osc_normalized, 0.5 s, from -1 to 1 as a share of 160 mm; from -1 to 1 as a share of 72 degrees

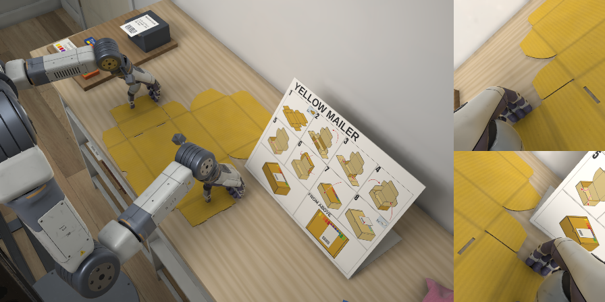R 481 -220 880, -15 1 -99, 99 -3 -15, 55, tips 15 13 125, 21 84 126, 4 82 125, -12 82 122, -27 84 109. L 498 211 881, -15 0 -99, -99 3 15, 65, tips 15 -8 125, 21 -89 125, 4 -87 125, -12 -87 122, -28 -89 109. Base. Camera 72 -798 1907, 38 51 -77, 80 -60 0

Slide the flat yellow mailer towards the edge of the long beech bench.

[-0.322, 0.007, -0.004, -0.004, -0.001, 0.029, -0.09, 0.000, 0.000, 0.000, 0.000, -0.013, -0.005, 0.000, 0.000, 0.000, 0.000, 0.000, 0.000, 0.000, 0.000, 0.000, -0.462, 0.008, 0.005, 0.004, 0.002, 0.028, -0.32, 0.000, 0.000, 0.000, 0.000, 0.009, -0.001, 0.000, 0.000, 0.000, 0.000, 0.000, 0.000, 0.000, 0.000, 0.000, 0.000, 0.000, 0.000]
